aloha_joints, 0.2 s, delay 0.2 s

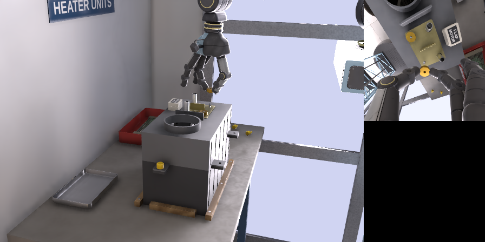R joints -24 30 -25 129 27 26 5, 552 24 317, 1 -1 -100, 89 -46 1, 21, tips 0 -22 176, 30 95 176, 0 22 178, -30 95 176. Torso joints 657. Base. Camera 276 1221 651, 28 -89 -35, -95 -30 2
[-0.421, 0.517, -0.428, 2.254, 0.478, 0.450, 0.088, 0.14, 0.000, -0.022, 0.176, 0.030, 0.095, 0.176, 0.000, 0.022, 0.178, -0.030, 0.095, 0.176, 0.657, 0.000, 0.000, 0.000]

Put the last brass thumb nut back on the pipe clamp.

[-0.393, 0.548, -0.395, 2.254, 0.502, 0.416, 0.065, 0.04, 0.000, -0.016, 0.173, 0.030, 0.095, 0.176, 0.000, 0.011, 0.174, -0.030, 0.095, 0.176, 0.657, 0.000, 0.000, 0.000]
